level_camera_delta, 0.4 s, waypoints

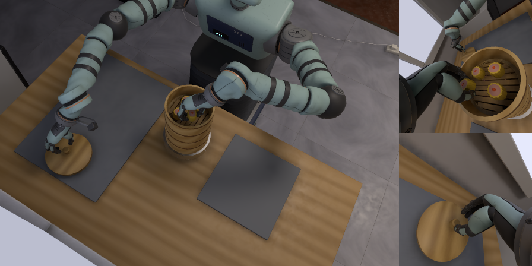R -358 1027 446, 1 100 0, -79 0 -61, 28, tips 12 19 104, 18 60 106, 4 59 105. L 40 882 495, -1 100 0, 98 1 17, 21, tips 12 -23 104, 18 -57 105, 3 -57 105. Base. Camera 1916, 6 89 44, 100 -7 0

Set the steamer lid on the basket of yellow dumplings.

R498536502500500501508t500496500i500504500m500504500 L501536499501500499485t501493498i500505499m500502499 B500500500
